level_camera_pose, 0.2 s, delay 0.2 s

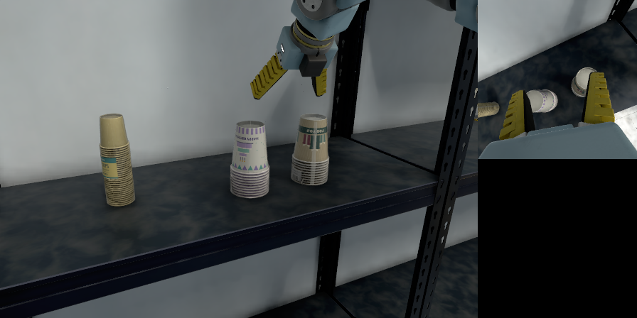R 89 129 696, -17 76 63, 97 0 26, 92. Camera 316, 0 35 94, 100 0 0
R522532424483576563597500526092

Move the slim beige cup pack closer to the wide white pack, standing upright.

R499531414476576560593500538078
